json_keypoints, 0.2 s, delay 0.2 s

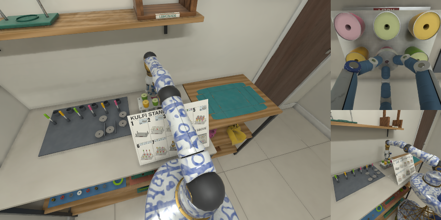R 713 50 126, 1 -1 -100, 49 87 0, 19, tips 0 -16 147, 18 13 147, -12 7 147. Base. Head -14 50. Camera 9 132 764, 62 -15 -77, -23 -97 0
{"arm": {"points": [711.4, 50.8, 245.7, 702.9, 33.1, 125.7, 722.3, 67.2, 125.7], "thumb": [0.0, -16.1, 147.3], "index": [18.4, 13.4, 147.0], "middle": [-12.2, 6.8, 146.6]}, "base": [0.0, 0.0, 0.000], "head": [-0.237, 0.877]}

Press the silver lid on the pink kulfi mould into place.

{"arm": {"points": [715.5, 52.1, 247.3, 709.6, 40.2, 127.3, 722.8, 63.5, 127.3], "thumb": [0.0, -8.6, 146.5], "index": [18.3, 10.0, 146.4], "middle": [-5.0, 2.7, 146.8]}, "base": [0.1, 0.2, 0.000]}
